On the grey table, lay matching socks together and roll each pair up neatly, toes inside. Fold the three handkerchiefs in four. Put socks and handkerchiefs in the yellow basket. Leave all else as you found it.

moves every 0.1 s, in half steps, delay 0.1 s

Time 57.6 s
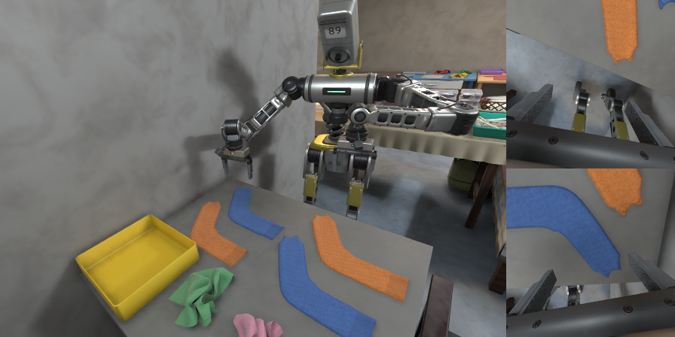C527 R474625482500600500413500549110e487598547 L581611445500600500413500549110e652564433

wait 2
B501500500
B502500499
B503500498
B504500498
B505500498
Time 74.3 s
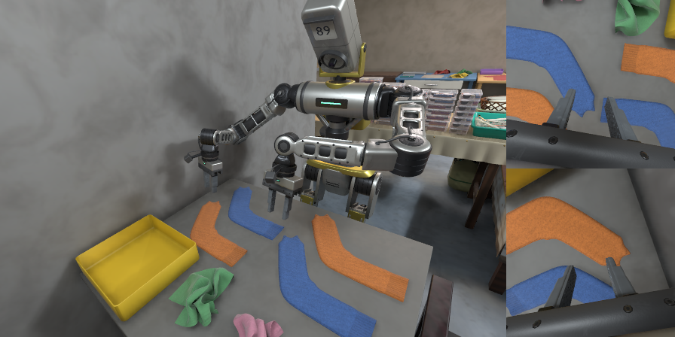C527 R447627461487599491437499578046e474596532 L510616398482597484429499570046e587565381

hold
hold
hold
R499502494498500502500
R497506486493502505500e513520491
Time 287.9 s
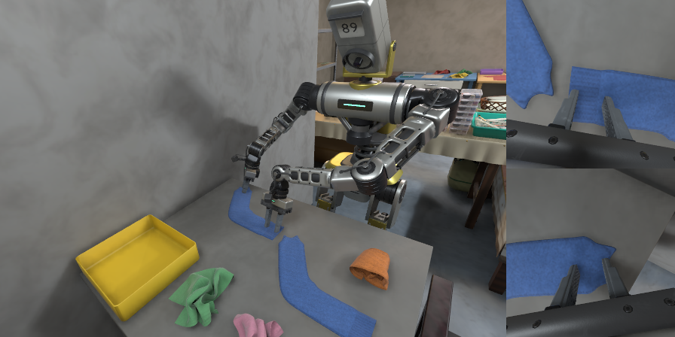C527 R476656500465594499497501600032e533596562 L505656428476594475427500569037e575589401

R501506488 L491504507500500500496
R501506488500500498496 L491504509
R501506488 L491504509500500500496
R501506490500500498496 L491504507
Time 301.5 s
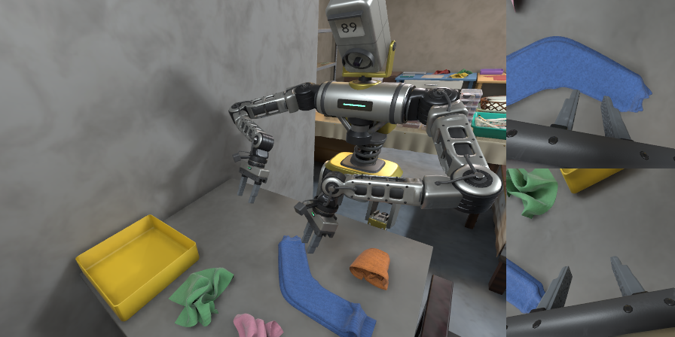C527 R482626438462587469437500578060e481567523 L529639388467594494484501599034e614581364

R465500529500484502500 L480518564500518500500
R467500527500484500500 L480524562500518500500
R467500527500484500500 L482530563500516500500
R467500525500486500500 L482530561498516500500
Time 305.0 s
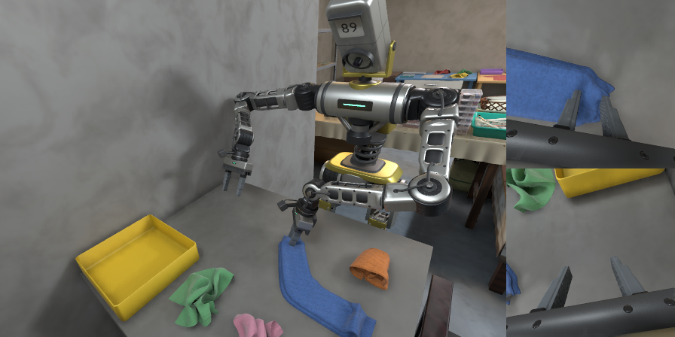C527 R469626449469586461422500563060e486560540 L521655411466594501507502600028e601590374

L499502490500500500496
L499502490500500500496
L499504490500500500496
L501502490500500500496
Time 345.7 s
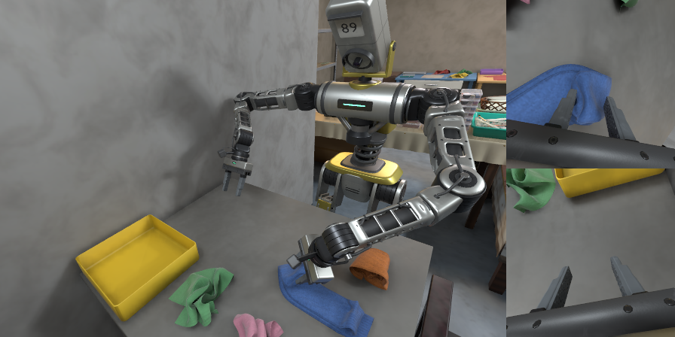C527 R469626449469586461422500563060e486560540 L519645369462586536491458590042e608581366

L499480506470500497500
L497480512470500497500
L496484518470500495500
L498488522468500495500
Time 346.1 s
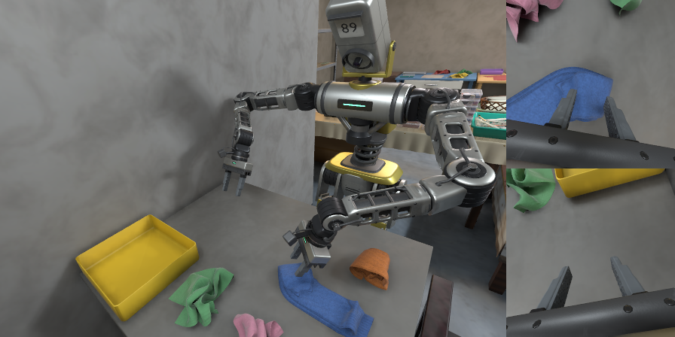C527 R469626449469586461422500563060e486560540 L519640370464592516490480597042e609575363

L497494526468500497500e480476500
L499498526470500497500
L501506526470502497500
L501512526472502497500
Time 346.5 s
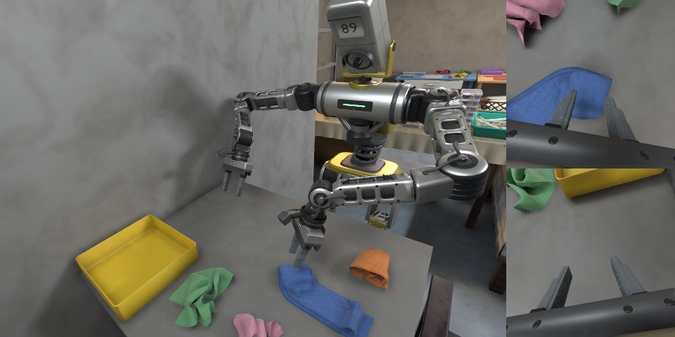C527 R469626449469587461422500563060e486560540 L518638376467594491490506599042e605571363

L500512520478502498500
L501508514486502499500
hold
hold
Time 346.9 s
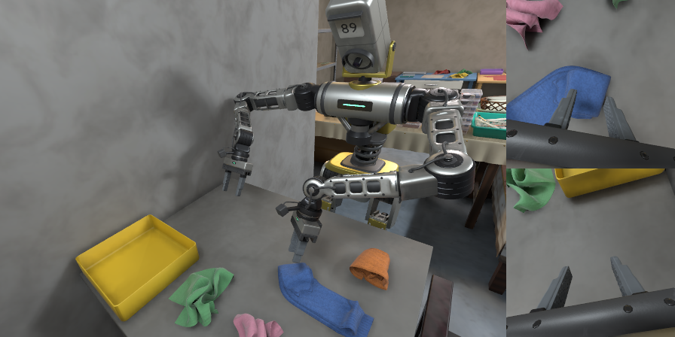C527 R469626449469586461422500563060e486560540 L519641380467592479492520598042e601571365

L500500500500500500500
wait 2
L501500494504498500500
L503502488508498501500
L504502476516496504500
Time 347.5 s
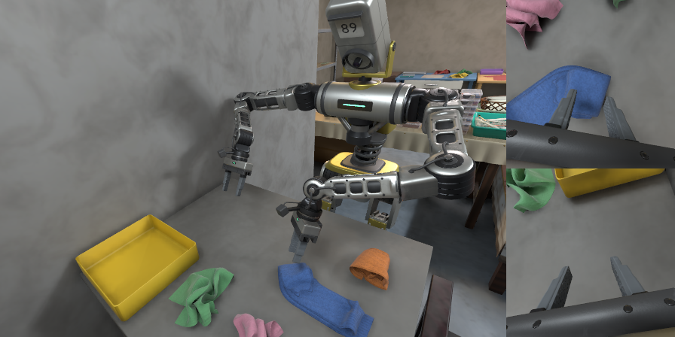C527 R469626449469586461422500563060e486560540 L519641379467592480491519598042e601571365

L507502467524492504500
L507502467528490505500
L505504472528492503500
L504506478526492503500
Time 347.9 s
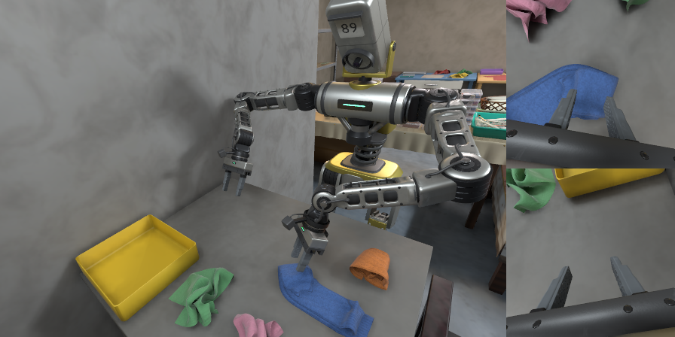C527 R469626449469586461422500563060e486560540 L520641374466594492486504599042e607572363

L504508482524492504500
L503512490520494504500
L500516496514496501500
L500528500
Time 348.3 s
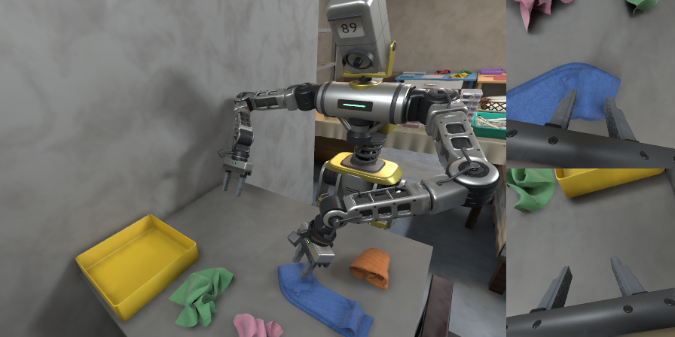C527 R469626449469586461422500563060e486560540 L521643370463593507481485597042e611575362

L500538500502500500500
L500532500
L500522500
hold
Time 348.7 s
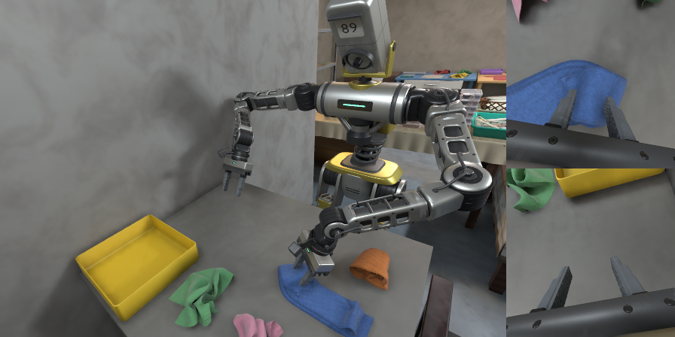C527 R469626449469586461422500563060e486560540 L521650370463593509480483597042e610578364

hold
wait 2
L500500500500500500497
Le498492498
L500500500500500500497
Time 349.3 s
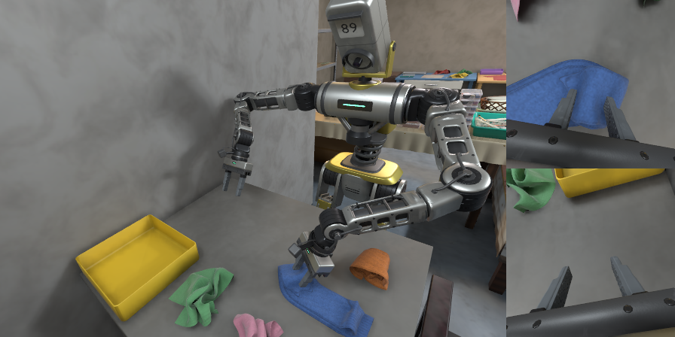C527 R469626449469586461422500563060e486560540 L521651370463593509480483597039e610579364

hold
L500500500500500500497
hold
L500500500500500500497
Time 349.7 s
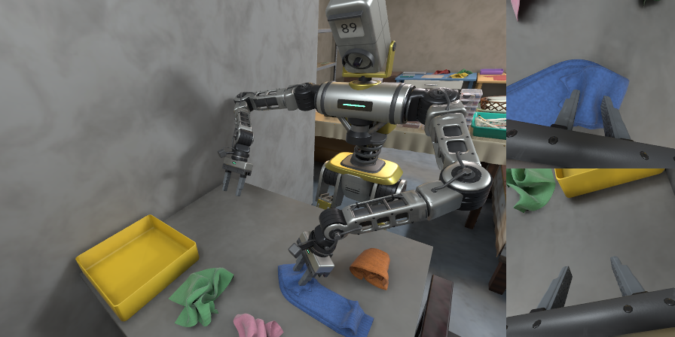C527 R469626449469586461422500563060e486560540 L521651370463593509480483597033e610578364

hold
L500500500500500500497
hold
L500500500500500500497
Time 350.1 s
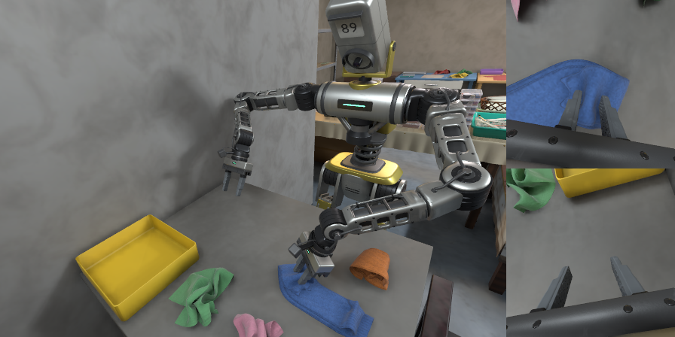C527 R469626449469586461422500563060e486560540 L521651370463593509480483597027e610578364

hold
L500500500500500500497
hold
L500500500500500500497
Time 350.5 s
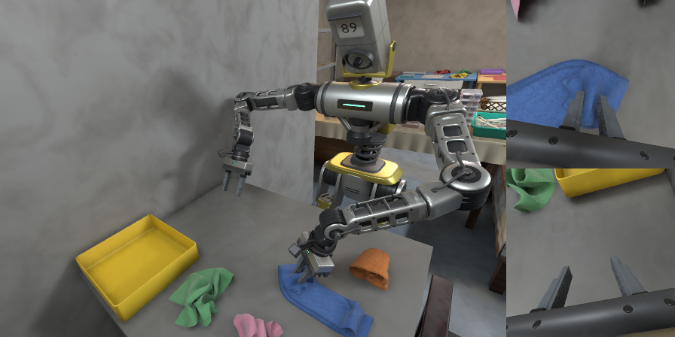C527 R469626449469586461422500563060e486560540 L521651370463593509480483597021e610578364

hold
L500500500500500500497
hold
L500500500500500500497
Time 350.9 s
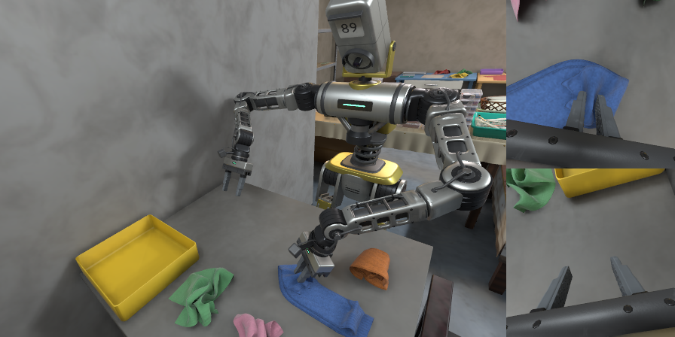C527 R469626449469586461422500563060e486560540 L521651370463593509480483597016e610578364

hold
L500500500500500500497
hold
L500500500500500500497
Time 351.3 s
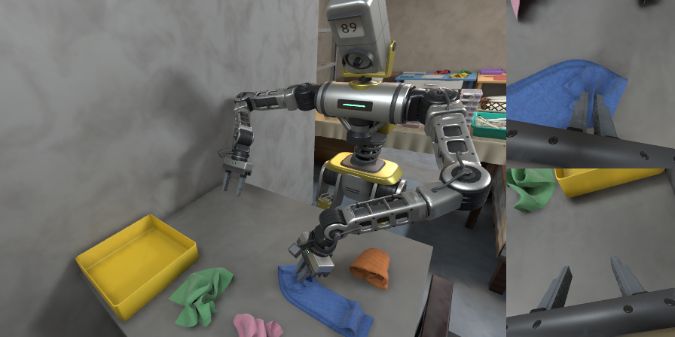C527 R469626449469586461422500563060e486560540 L521651370463593509480483597010e610578364

hold
hold
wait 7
L500498500504500500500
L500494502510502501500
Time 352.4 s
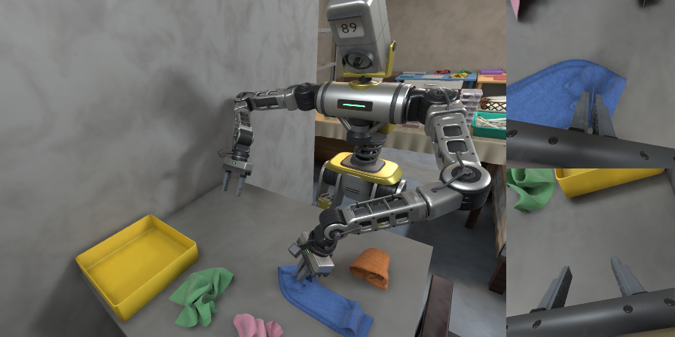C527 R469626449469586461422500563060e486560540 L521651370463593509480483597007e610578364

L500488504518504504500
L497482508524506504500
L497482510528508505500
L497486514530508505500
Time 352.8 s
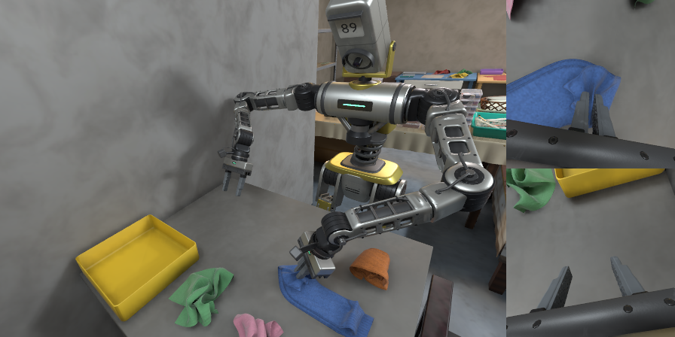C527 R469626449469586461422500563060e486560540 L521648371462590521483471594007e611579364

L496490516530508503500
L496494518528512503500
L496496522528514503500
L496498524528512501500
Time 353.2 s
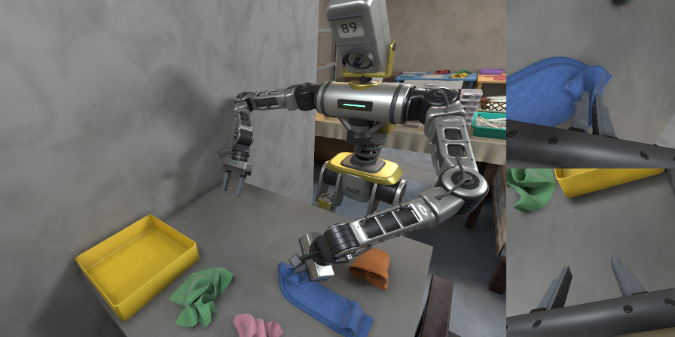C527 R469626449469586461422500563060e486560540 L520646374462582542491451587007e609583366

L495496528526512501500
L495496530526512503500
L498500524520510502500
L499500514512506501500
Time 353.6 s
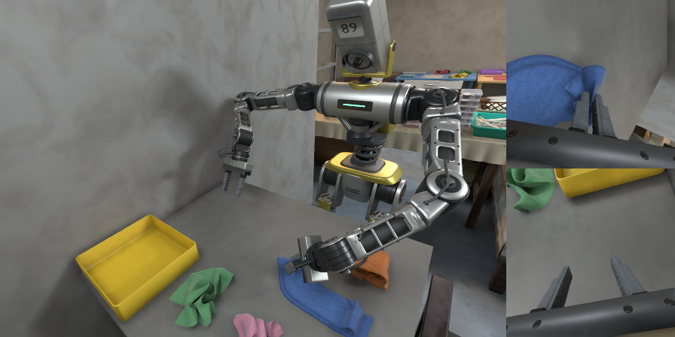C527 R469626449469586461422500563060e486560540 L519645380466571561499435576007e603586370

L499498506506504501500
hold
hold
L500500500
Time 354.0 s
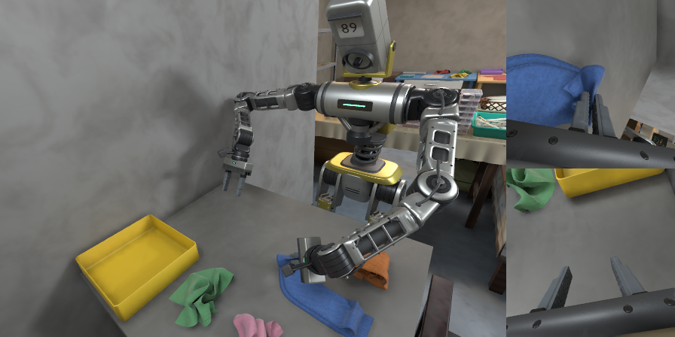C527 R469626449469586461422500563060e486560540 L519645382467567566502430572007e600587372

hold
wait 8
L500500504
L499500508
L500502516502502500500
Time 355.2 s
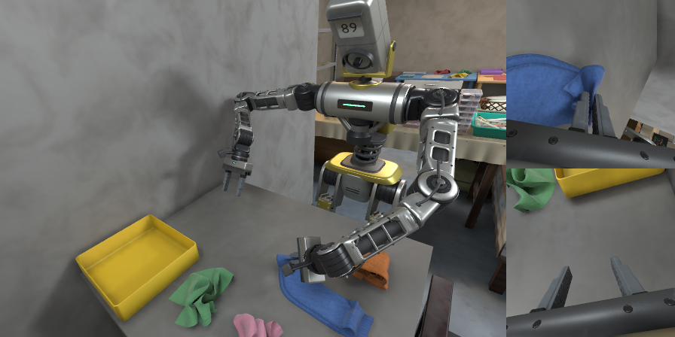C527 R469626449469586461422500563060e486560540 L519645382467567566502430572007e600587372

L502502522504504498500
L499500528504504498500
L499500526504504500500
L500510516
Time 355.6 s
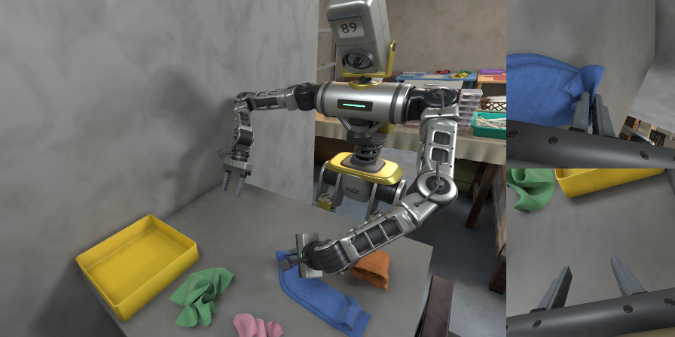C527 R469626449469586461422500563060e486560540 L519645387469566569503429570007e600588373

L501518508
L500518502
L500510500
L500504500
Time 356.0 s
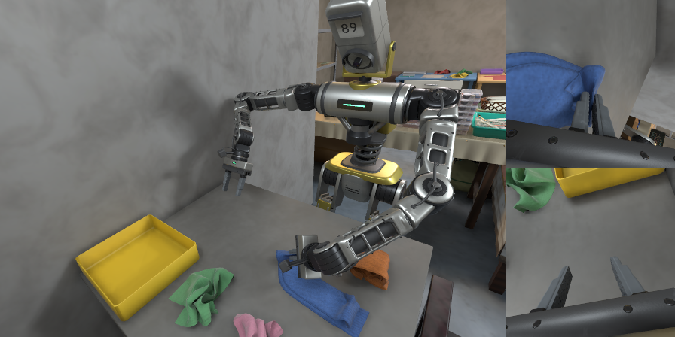C527 R469626449469586461422500563060e486560540 L519648388470565569504428570007e600589374

L500502500
hold
hold
L500502496
L501502492
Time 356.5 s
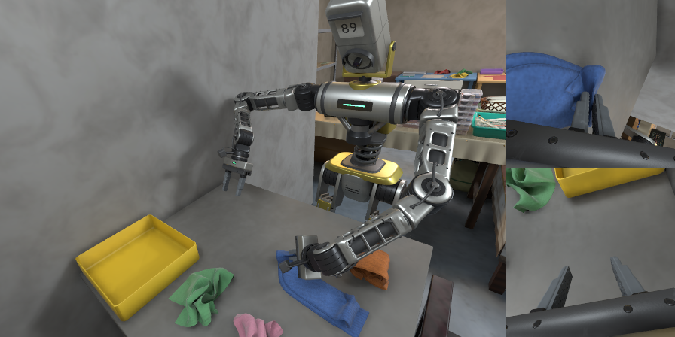C527 R469626449469586461422500563060e486560540 L519649389470565569504428570007e599590374

L499502486
L498504480
L498506478500498500500
L498504476
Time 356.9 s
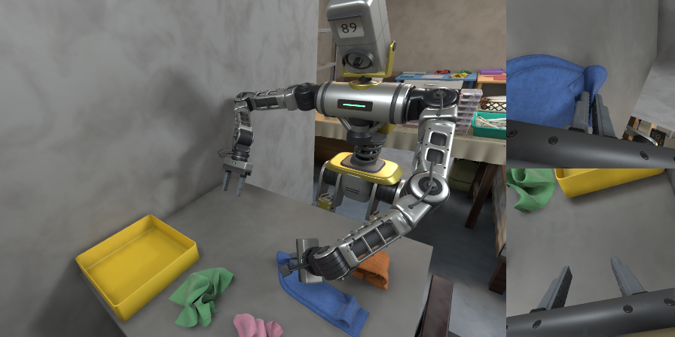C527 R469626449469586461422500563060e486560540 L519649386470565569504428569007e597589375

L498504476498496500500
L498504478498494500500
L498504476498494500500
L498502476498494500500
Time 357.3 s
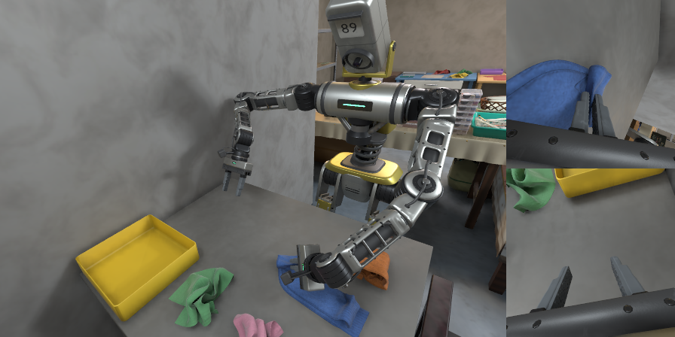C527 R469626449469586461422500563060e486560540 L518650381468566568502429570007e595588377

L498502484
L499502490
hold
L500500498
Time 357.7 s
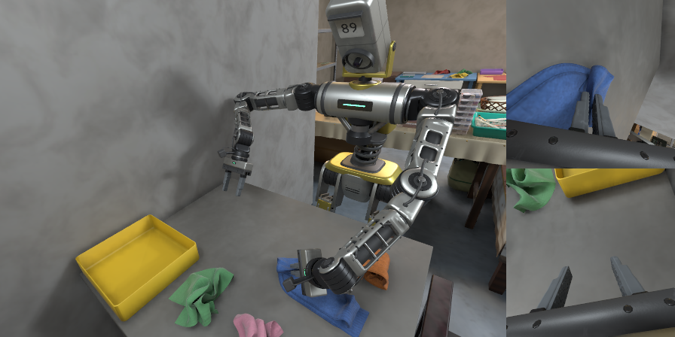C527 R469626449469586461422500563060e486560540 L518651377466567566500429571007e592587378

hold
hold
L500500496496498500500
L499498492490494499500
L501498486480492500500e548494463
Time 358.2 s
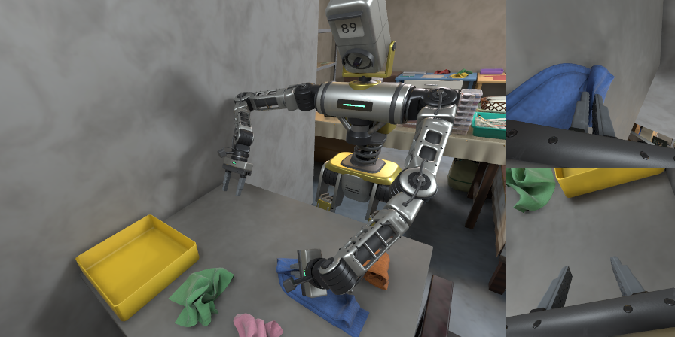C527 R469626449469586461422500563060e486560540 L518651376466567565499430572007e593587377

L502494484476490500500
L501494488480492500500
L499496492486494501500
hold
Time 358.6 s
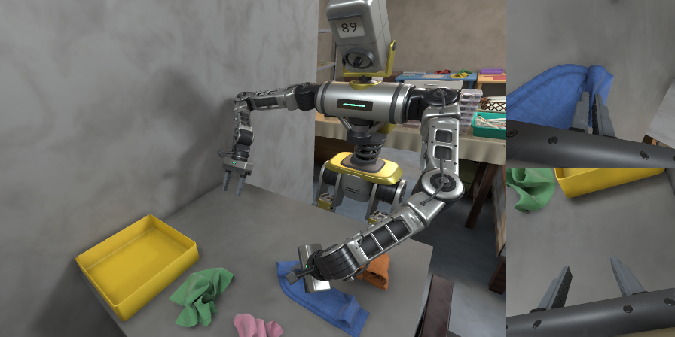C527 R469626449468586461422500563060e486560540 L518650374462576552494442581007e602585370

hold
hold
hold
L500498496500500500540
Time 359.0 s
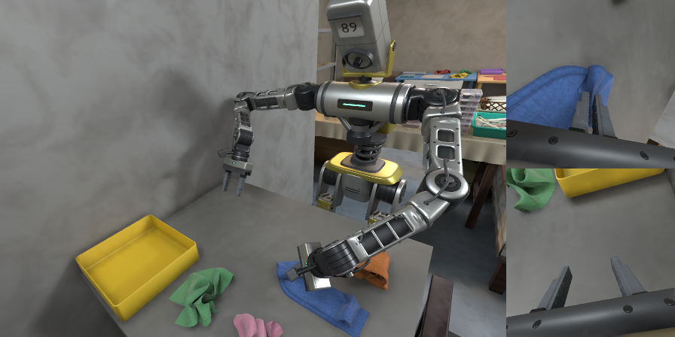C527 R469626449469586461422500563060e486560540 L518650373461578550493444583007e604585369

L501496490496500500540
L502492484484500498520
L502488482474502497500
L499478488470502497500
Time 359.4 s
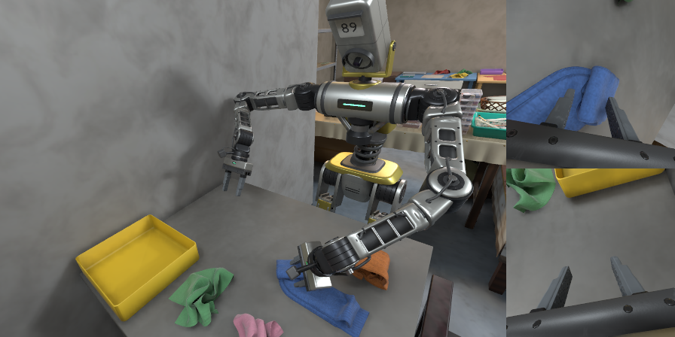C527 R469626449469586461422500563060e486560540 L518648371462582544493451587048e604584368

L501472494468500497500
L500470500468500497500
L502472502468500497500
L499478510468500497500
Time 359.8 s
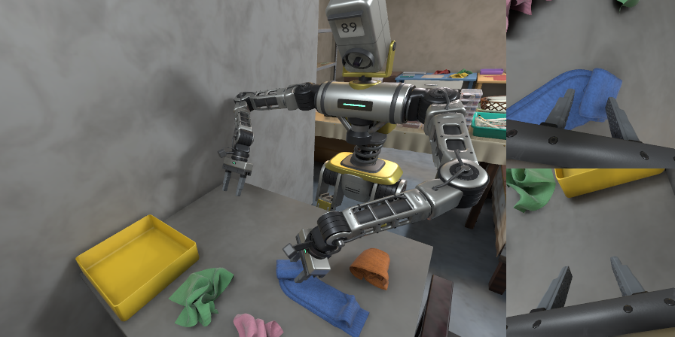C527 R469626449469586461422500563060e486560540 L518643370464590523493472596048e607577364

L500486518468502497500
L501490528468502499500
L501492534470502499500
L501500534472502499500
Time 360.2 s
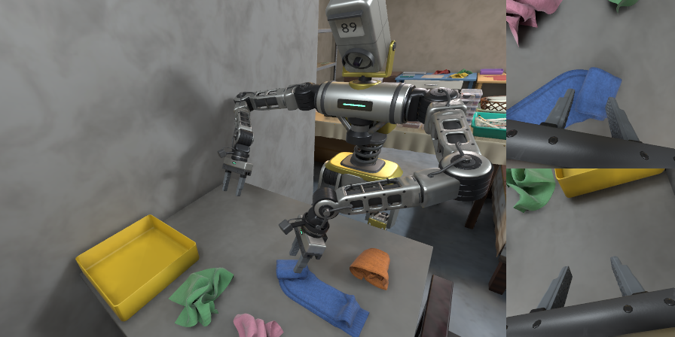C527 R469626449469586461422500563060e486560540 L518640374466594501493496600048e607571362

L501508530474504497500e475488508
L502512524480502498500
L501508514488502499500
L501506508
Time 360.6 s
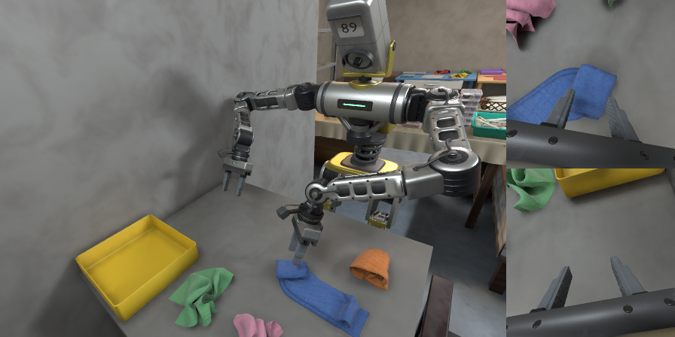C527 R469626449469587461422500563060e486560540 L518641380466593486495513599048e602569364

hold
L500500500
hold
L500500500500500500540
L500504498500502500540
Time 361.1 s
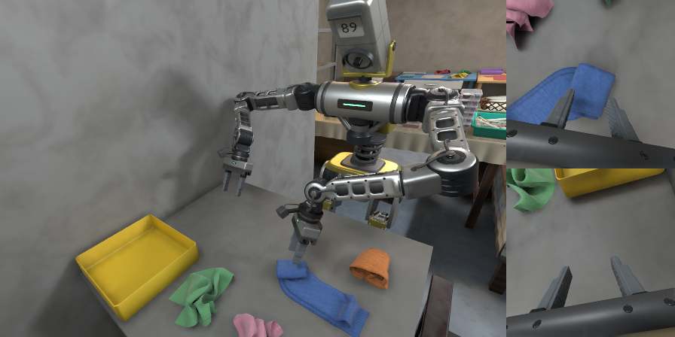C527 R469626449469586461422500563060e486560540 L519641381467593486496514599048e601569364

L498510498502506500540
L498520498504514500513
L496528500506518501500
L498532500504514500500
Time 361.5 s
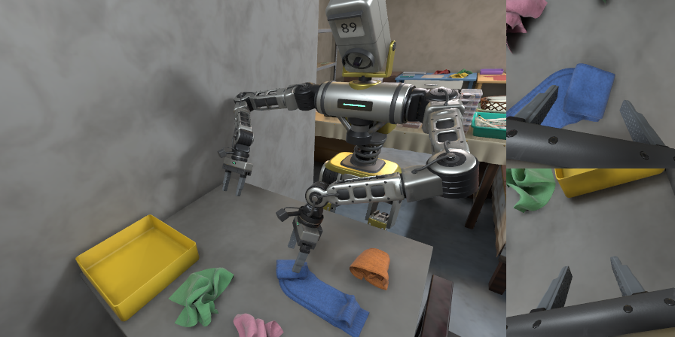C527 R469626449469586461422500563060e486560540 L518643380466593489501513599094e602570364

L500532500
L500532500500502500500
L500530500
L500522500
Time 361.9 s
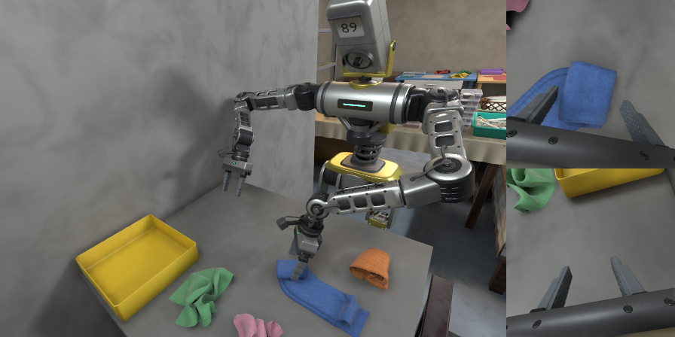C527 R469626449469586461422500563060e486560540 L518650380465593493507511599094e602574365

L500514502
L500506500
L500502500
hold
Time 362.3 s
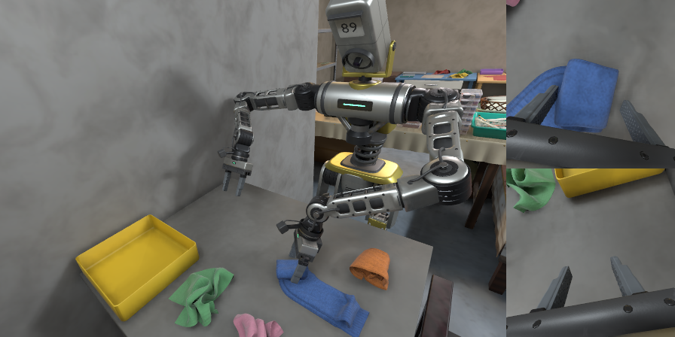C527 R469626449469586461422500563060e486560540 L518654380465593493508511599094e602576366

hold
L500500500500500500497
hold
L500500500500500500497
hold
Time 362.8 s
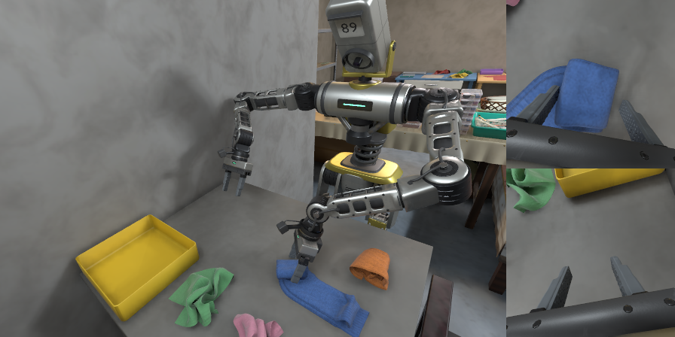C527 R469626449469586461422500563060e486560540 L518654380465593493508511599091e602576366

L500500500500500500497
hold
L500498500500500500497
hold
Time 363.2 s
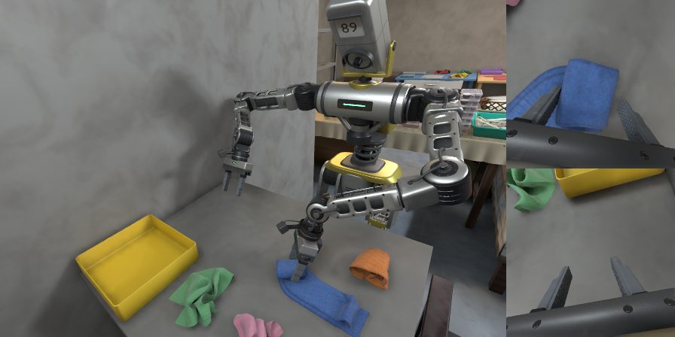C527 R469626449469586461422500563060e486560540 L518654380465593493507511599085e602576366

L500500500500500500497
hold
L500500500500500500497
hold
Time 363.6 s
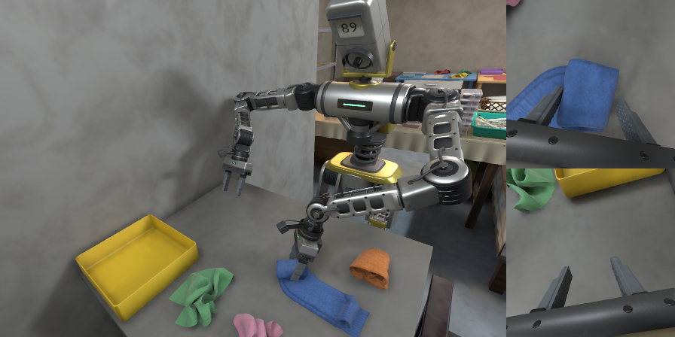C527 R469626449469586461422500563060e486560540 L518654380465593493508511599079e602576366

L500500500500500500497
hold
L500500500500500500497
hold
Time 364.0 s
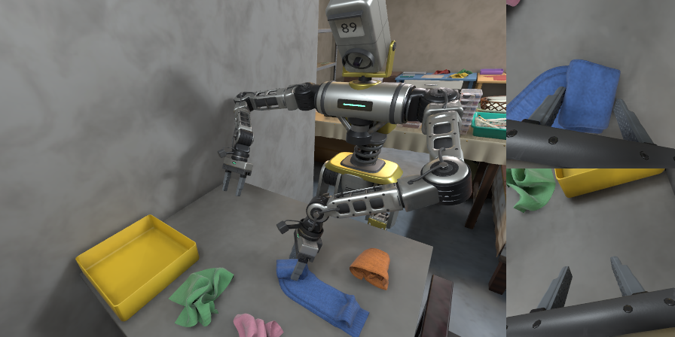C527 R469626449469586461422500563060e486560540 L518654380465593493508511599073e602576366

L500500500500500500497
hold
L500500500500500500497
hold
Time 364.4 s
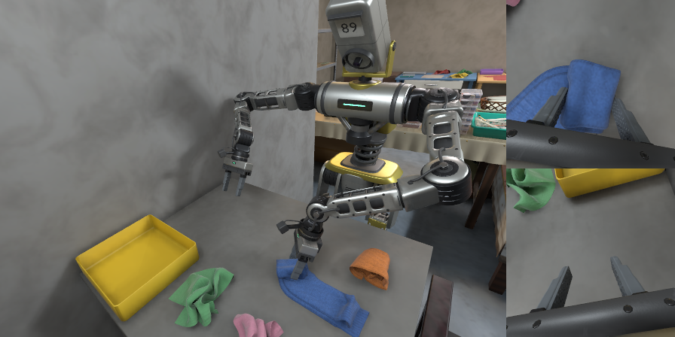C527 R469626449469586461422500563060e486560540 L518654380465593493508511599067e602576366

L500500500500500500497
hold
L500500500500500500497
hold
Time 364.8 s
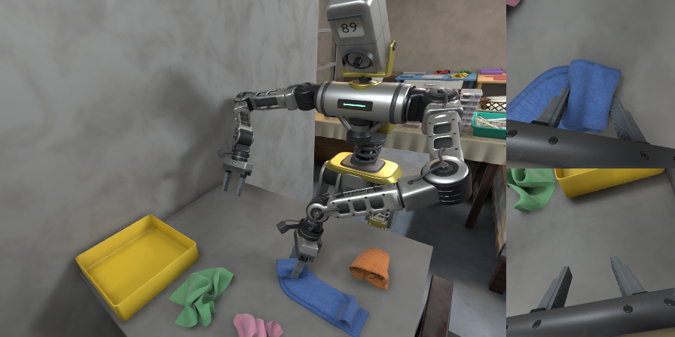C527 R469626449469586461422500563060e486560540 L518654380465593493508511599061e602576366

L500500500500500500497
hold
L500500500500500500497
hold
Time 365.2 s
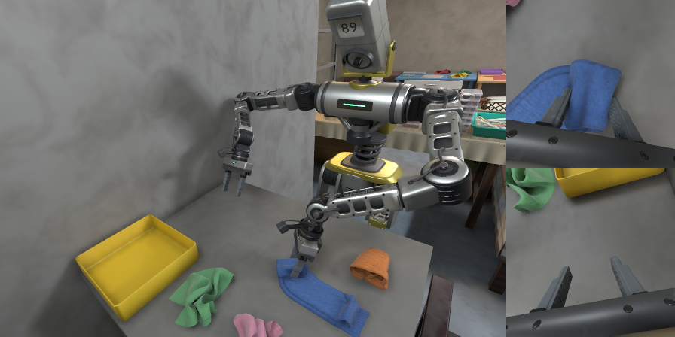C527 R469626449469586461422500563060e486560540 L518654380465593493508511599055e602576366

L500500500500500500497
hold
L500500500500500500497
hold
